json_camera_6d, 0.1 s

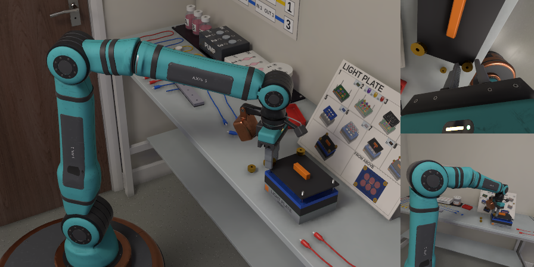R 199 74 1670, 2 82 57, -45 51 -73, 34. Base. Camera 1110, -2 -83 -56
{"arm": {"position": [0.199, 0.074, 1.670], "rotation": [0.895, 0.238, -0.378, -0.447, 0.513, -0.733], "gripper": 0.034}, "base": [0.000, 0.000, 0.000]}

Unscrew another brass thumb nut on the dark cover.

{"arm": {"position": [0.199, 0.074, 1.670], "rotation": [0.622, 0.431, -0.654, -0.783, 0.365, -0.504], "gripper": 0.039}, "base": [0.000, 0.000, 0.000]}
